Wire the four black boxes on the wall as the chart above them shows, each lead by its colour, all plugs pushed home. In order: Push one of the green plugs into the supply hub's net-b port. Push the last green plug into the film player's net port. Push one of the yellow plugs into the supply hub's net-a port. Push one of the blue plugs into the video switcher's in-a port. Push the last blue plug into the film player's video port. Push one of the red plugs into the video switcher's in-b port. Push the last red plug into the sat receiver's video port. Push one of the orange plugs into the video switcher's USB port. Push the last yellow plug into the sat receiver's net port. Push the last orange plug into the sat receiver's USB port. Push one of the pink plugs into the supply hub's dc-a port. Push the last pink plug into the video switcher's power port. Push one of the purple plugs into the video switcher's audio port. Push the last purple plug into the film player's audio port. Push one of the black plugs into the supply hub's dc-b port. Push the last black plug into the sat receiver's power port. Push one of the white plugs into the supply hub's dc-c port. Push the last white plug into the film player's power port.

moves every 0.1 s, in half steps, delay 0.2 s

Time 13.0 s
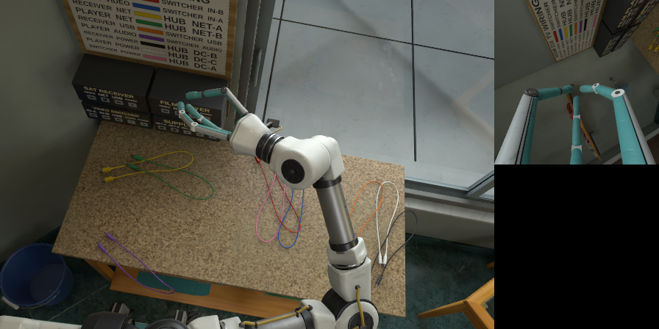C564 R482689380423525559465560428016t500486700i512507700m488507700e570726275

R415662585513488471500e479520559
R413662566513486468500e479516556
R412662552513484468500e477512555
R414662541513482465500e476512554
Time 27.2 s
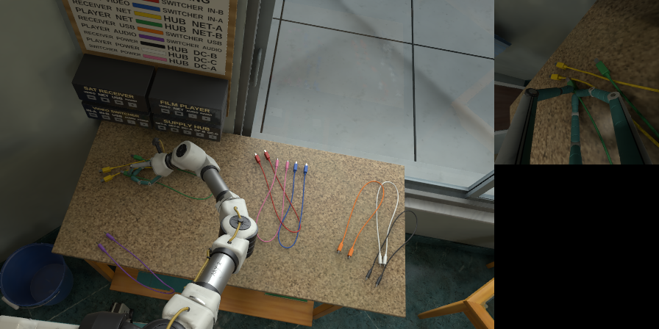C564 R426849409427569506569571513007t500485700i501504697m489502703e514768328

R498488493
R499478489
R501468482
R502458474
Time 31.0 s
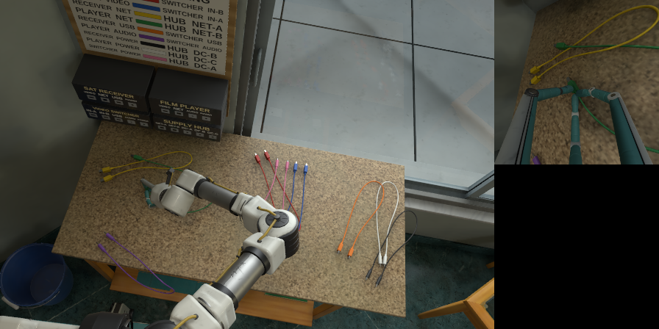C564 R441849394457578545566562457008t500485700i501505697m489503703e538745324

Rt500487500i518509500m485509499
Ri505504500m491504501
Ri497500500m494503503
Rm494503503
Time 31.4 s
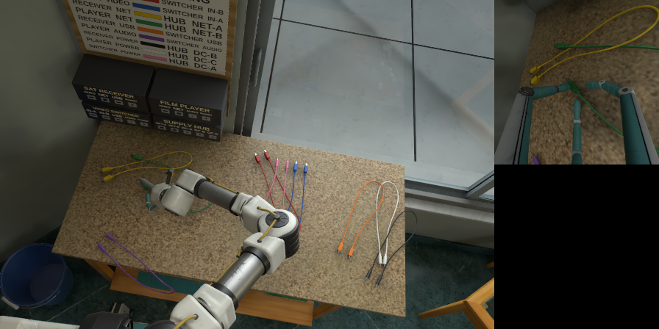C564 R441849395457578545566562457041t500475700i528515700m479513697e538745324

hold
R496500499m493504503
hold
R497498497m493505503
R497498497
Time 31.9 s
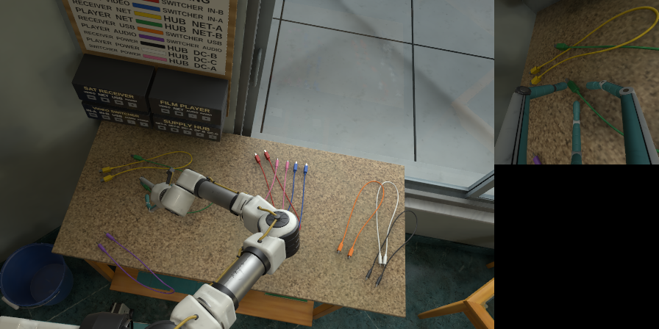C564 R441848395457578545566562457044t500471700i526515700m477513699e538745324

R500494494m492505502
R501486490e510488495
R506476487m494505501e515482492
R509468484e518480489
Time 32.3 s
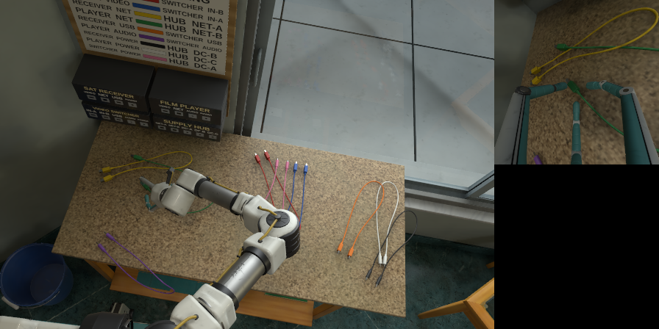C564 R441848394457578545566562457046t500471700i525515700m474514700e539745324

R510460483m503498499e525474485
R509452484m505497499e525470485
R508442485m505497499e525466485
R506438487e525464485
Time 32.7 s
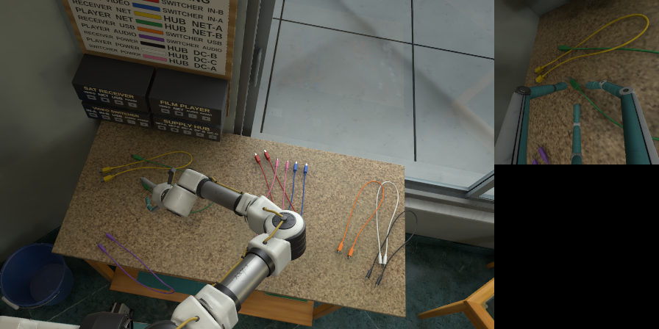C564 R443842392457578545566562457049t500471700i525515700m471517700e542742322

R504438490e521466486
R502448491e515472489
R500462494e512476492
R498480496e507488495
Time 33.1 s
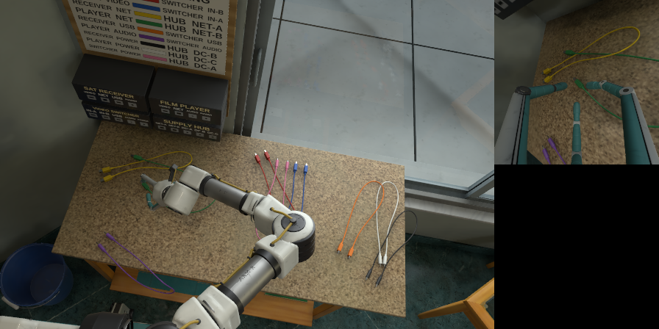C564 R445832390457578545566562457046t500471700i525515700m474515700e546736320

R497490497
hold
hold
hold
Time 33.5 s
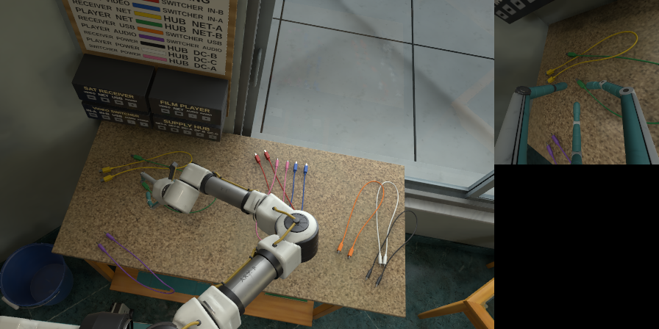C564 R445829390457578545566562457046t500471700i525515700m474515700e547733319

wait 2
R497498494500506503500t500505500i495497500m505497500
R497498492500514506500t500511500i490495500m510494500
R497498486502522510500t500512500i489494500m511494500
R498498482503530514500t500505499i494496498m506496498
R498504479504534517500t500517494i478487491m522487491
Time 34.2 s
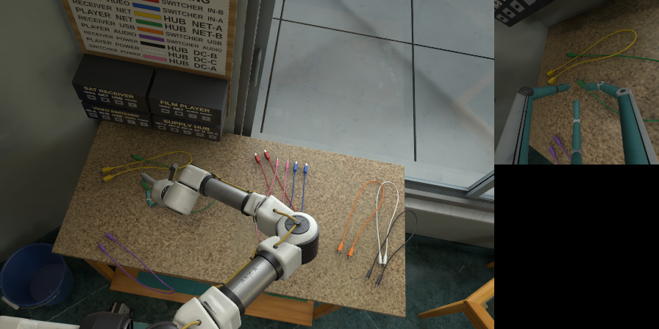C564 R445828389457577547563563454030t500479700i519511700m481511700e547734318

R496510480505534518500t500503499i497498499m504498499
R498520485504530517500t500514496i483491494m517490494
R498528487502524513500t500494503i508505504m492505504
R497532492502516507500e496538483
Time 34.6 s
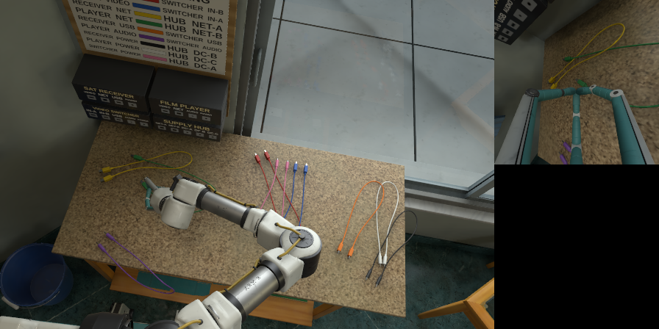C564 R445829387460572557546569444003t500490697i506503696m494503696e550743313

R495532493t500493503e494526492
R497520497501504501500e494514497
hold
hold
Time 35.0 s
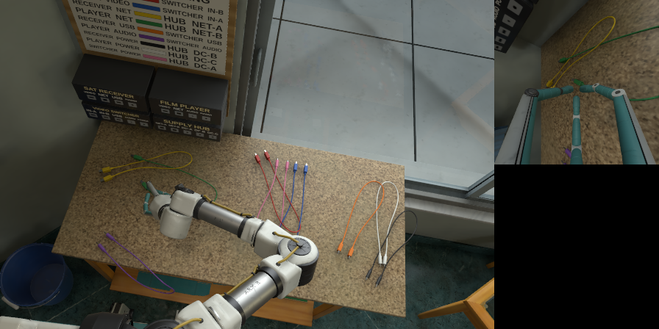C564 R445835386462570561537572441016t500486699i513507699m487507699e549751309

R497498497
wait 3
R496504504500496500500
R492512512500490500500
R490522523500484500500
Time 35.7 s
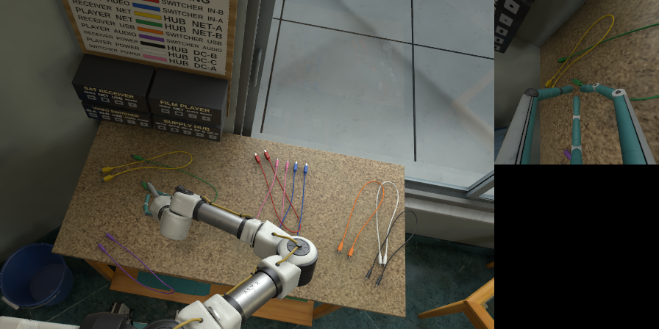C564 R445836386462569561537572441017t500485700i513507699m487507699e549752309

R487530529501480499500
R486534533501478499500
R485534532500478500500
R487532529500482500500
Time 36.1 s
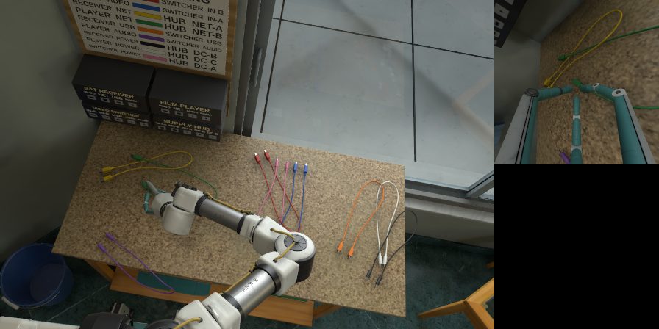C564 R444839389457569558541572444017t500485700i513507699m487507699e547751312

R490528520500488500500
R492524512500492500500
R495520506
R496516502
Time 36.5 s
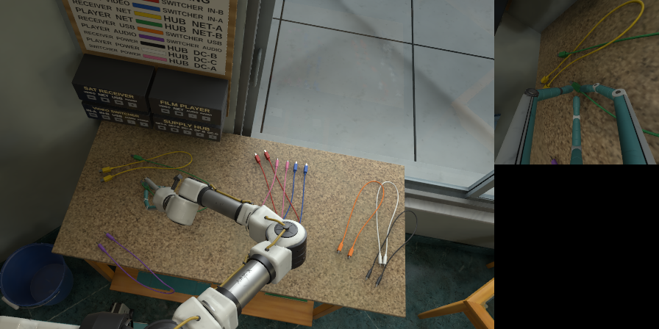C564 R441846394451570553548572449017t500485700i513507699m487507699e543748319

R496514499
hold
hold
hold
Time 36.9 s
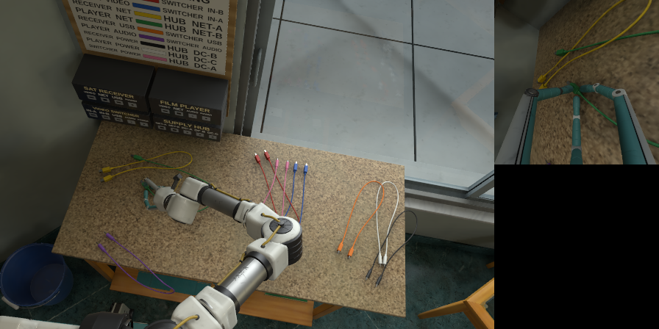C564 R440849395450570552548572450017t500485700i513507699m487507699e541748320

Ri493496500m507496500
hold
hold
Ri496498500m504498500
Ri493498500m507498499
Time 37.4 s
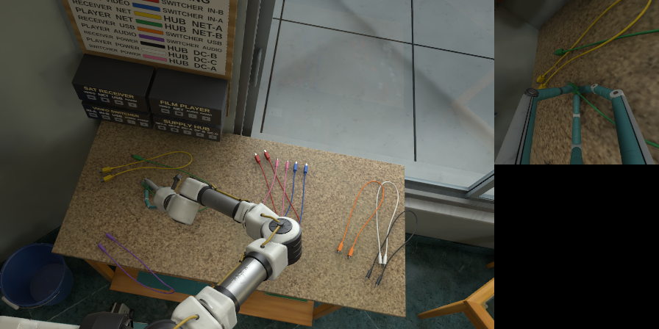C564 R440849395450570552548572450010t500485700i509504699m491504700e540749320

Ri490498499m509498499
Ri488498497m511498497
Ri487498496m513498496
Ri486499494m515498494
